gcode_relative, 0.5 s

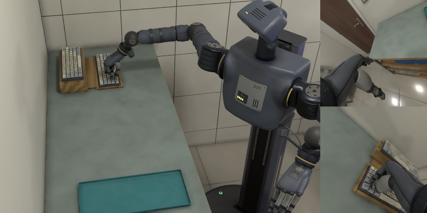R 171 -738 45, 0 1 -100, 80 -60 0, 0, tips 14 38 125, 17 49 125, 6 43 72, -9 40 64, -21 39 58. L 460 350 223, 0 0 -100, -100 0 0, 96, tips 15 12 123, 21 -106 124, 4 -106 125, -13 -107 122, -28 -104 102. Base. Camera 1397 693 1284, -59 -54 -61, -68 74 1

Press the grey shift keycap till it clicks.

T1 G91 G1 X2.1 Y-4.4 Z-16.7
T1 M100 (index) 0.7 -0.2 0.1
